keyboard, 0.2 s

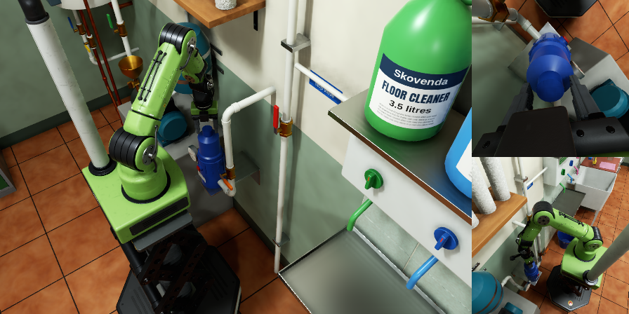R -159 1063 1108, 0 100 0, -100 0 0, 59. Camera 1371, -3 74 67, 100 5 0

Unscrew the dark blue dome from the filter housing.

> f9 s1 e2 x12
